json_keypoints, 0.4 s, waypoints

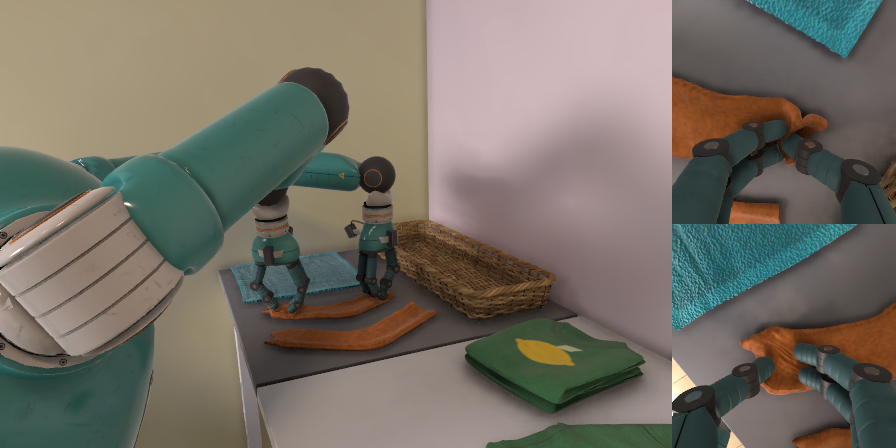R 437 186 802, 8 9 -99, 72 -69 0, 18, tips 0 -17 145, 12 16 146, -12 20 146. L 624 124 796, 0 0 -100, 98 18 0, 0, tips 0 6 143, 12 -5 145, -12 -6 145. Base. Camera 52 -648 1181, 51 82 -24, 84 -54 -6
{"right": {"points": [427.3, 175.4, 921.5, 423.7, 199.2, 802.4, 451.1, 173.0, 802.4], "thumb": [0.0, -16.8, 144.6], "index": [11.5, 16.2, 146.0], "middle": [-11.5, 20.0, 146.2]}, "left": {"points": [624.5, 123.6, 916.0, 633.9, 125.5, 796.0, 614.3, 121.8, 796.1], "thumb": [0.0, 6.1, 143.2], "index": [11.5, -5.4, 144.9], "middle": [-11.5, -5.8, 144.8]}, "base": [0.0, 0.0, 0.000]}

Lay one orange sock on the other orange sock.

{"right": {"points": [426.0, 178.0, 925.8, 415.7, 208.0, 806.8, 456.2, 169.4, 806.7], "thumb": [0.0, -26.8, 145.6], "index": [11.5, 25.8, 147.0], "middle": [-11.5, 26.1, 146.7]}, "left": {"points": [624.9, 124.4, 911.9, 634.0, 126.7, 791.8, 614.4, 123.0, 792.0], "thumb": [0.0, -10.4, 133.8], "index": [11.5, 8.3, 138.6], "middle": [-11.5, 7.6, 138.4]}}
